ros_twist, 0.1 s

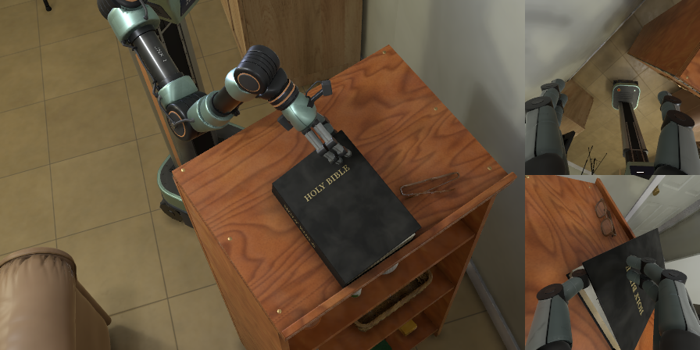R 688 -354 1195, 71 4 -70, 46 -78 42, 42, tips 0 -31 146, 12 28 146, -12 28 146. L 660 238 1306, 0 0 -100, 0 -100 0, 126, tips 0 75 145, 12 -74 147, -12 -74 147. Camera 1000 -1009 2176, -35 44 -82, 87 49 -11

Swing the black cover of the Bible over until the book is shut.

right_twist: {linear: {x: 0.000, y: 0.036, z: -0.062}, angular: {x: -0.13, y: 0.08, z: 0.21}}
right_gripper: {position: 0.046}
right_thumb: {thumb_x: 0.000, thumb_y: 0.000, thumb_z: 0.000}
right_index: {index_x: 0.000, index_y: 0.000, index_z: 0.000}
right_middle: {middle_x: 0.000, middle_y: 0.000, middle_z: 0.000}
left_twist: {linear: {x: 0.000, y: 0.000, z: 0.000}, angular: {x: 0.00, y: 0.00, z: 0.00}}
left_gripper: {position: 0.126}
left_thumb: {thumb_x: 0.000, thumb_y: 0.000, thumb_z: 0.000}
left_index: {index_x: 0.000, index_y: 0.000, index_z: 0.000}
left_middle: {middle_x: 0.000, middle_y: 0.000, middle_z: 0.000}
